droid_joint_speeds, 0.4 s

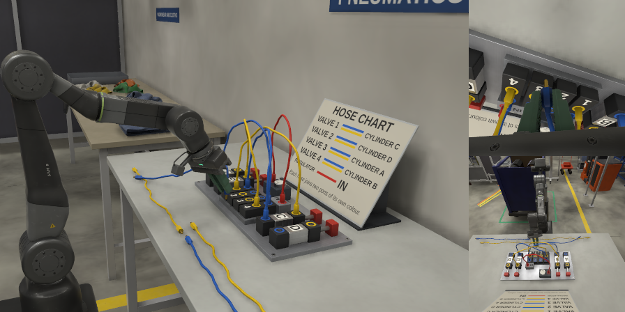R joints -4 7 95 2 47 -22, 522 -28 97, 51 6 -86, -38 91 -16, 14. Torso joints 282. Base. Camera 69 -1106 551, 39 87 -30, 92 -40 2

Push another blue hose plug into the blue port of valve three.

[0.13, 0.12, -0.01, 0.39, -0.53, 0.13, 1.00, 0.000, 0.000, 0.000, 0.000]
